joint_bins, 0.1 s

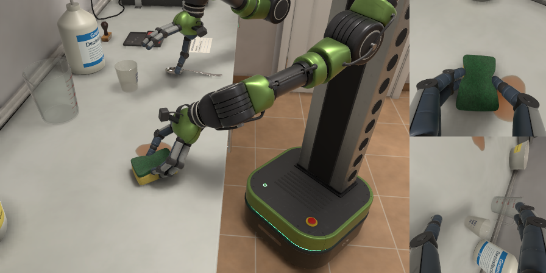R joints 0 4 119 0 -112 0, 582 -221 120, 77 0 -63, 63 0 77, 126, tips 0 -75 146, 12 74 147, -12 74 147. L joints -7 34 52 54 -62 48, 794 44 30, 68 -18 -71, -26 -97 0, 46, tips 0 32 146, 12 -30 147, -12 -32 147. Torso joints 695. Camera 1089 597 617, -48 -60 -64, -78 63 -1

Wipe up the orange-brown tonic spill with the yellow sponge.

128 128 128 128 128 128 255 128 128 128 128 128 128 128 128 128 128 128 128 128 128 128 62 128 128 128 128 128 128 128 128 128 128
